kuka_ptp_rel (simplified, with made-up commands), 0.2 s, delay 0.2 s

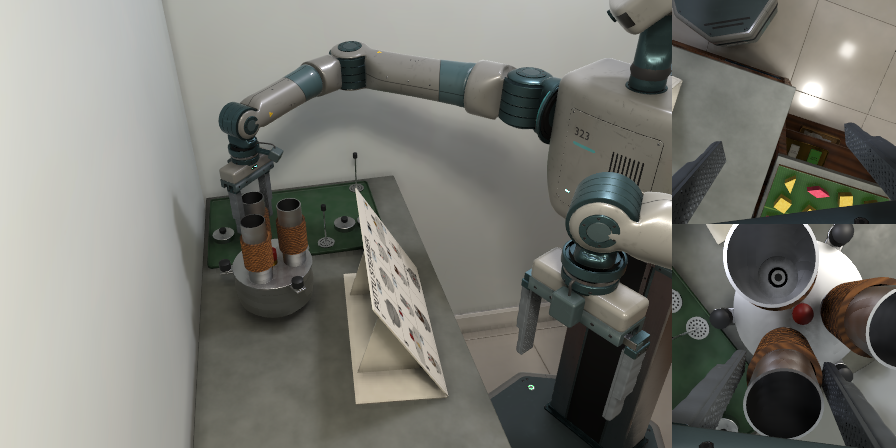R joints 94 70 -97 84 -88 86 -96, 584 -584 213, 0 0 -100, 94 34 0, 81. L joints 114 47 -95 109 -71 96 -118, 548 250 399, 0 0 -100, 0 100 0, 128. Torso joints 752. Base. Camera 1088 548 1050, -44 -69 -58, -82 57 -5

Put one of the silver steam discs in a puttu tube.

R: PTP_REL {A1 2.81, A2 -0.12, A3 1.49, A4 -0.32, A5 0.53, A6 4.21, A7 -0.14}
